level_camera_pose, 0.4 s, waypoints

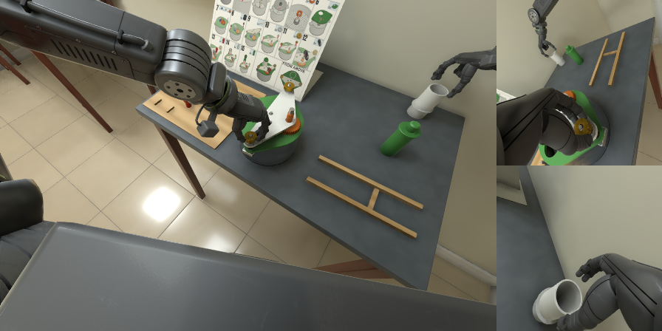R 553 376 478, 0 100 0, -3 0 100, 63, tips 13 2 104, 20 77 106, 5 77 105, -9 33 55, -18 33 50. L 3 350 274, -3 100 0, -95 -2 -32, 21, tips 13 -24 104, 20 -57 106, 5 -58 105, -8 -35 48, -18 -34 43. Base. Head 10 60. Camera 487, 0 87 50, 100 0 0
R638594369500600500497500600063t500500500i500500500m500500500r500500500l500500500 L501587318497600500405498468021t500500500i500500500m500500500r500500500l500500500 B500500500 E500500

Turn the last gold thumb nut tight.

Ri501500500 L501587319500600501418500557007t500490497i499509498m501507498r500499499l500499500
